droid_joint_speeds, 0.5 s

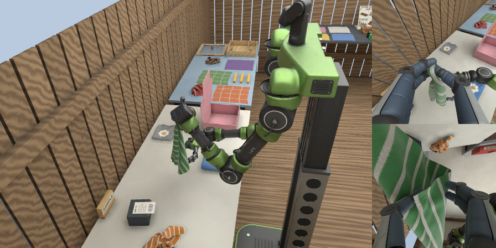R joints 3 -3 81 94 -43 164, 537 -36 205, 17 98 -13, -99 17 0, 41, tips 0 -28 144, 12 30 146, -12 29 146. L joints -10 20 124 63 -110 62, 559 -26 500, 62 -60 -51, -76 -61 -21, 0, tips 0 1 143, 12 -3 147, -12 -5 147. Torso joints 775. Base. Camera 152 1161 1299, 24 -79 -56, -97 -24 -7

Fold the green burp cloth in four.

[0.03, 0.03, 0.00, -0.06, -0.08, 0.06, 0.77, 0.000, -0.002, 0.002, 0.000, -0.003, 0.000, 0.000, -0.003, 0.002, 0.00, 0.00, 0.00, 0.00, 0.00, 0.00, 1.00, 0.000, 0.000, 0.000, 0.000, 0.000, 0.000, 0.000, 0.000, 0.000, 0.000, 0.000, 0.000, 0.000]
